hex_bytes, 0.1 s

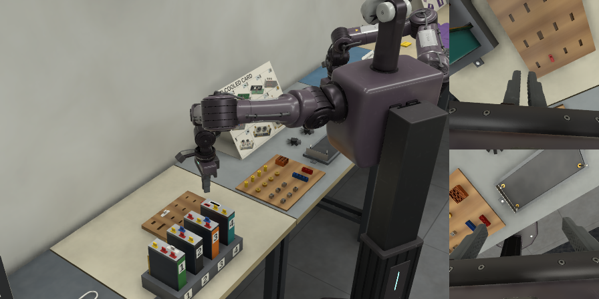R 430 982 1887, 0 100 0, 91 0 42, 110. L -61 1080 1472, 1 100 0, -31 0 95, 10. Base. Camera 1221, 0 53 85, 100 0 0

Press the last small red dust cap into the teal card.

8008008008008008000007DB8AD8C9807804694E8F800800800
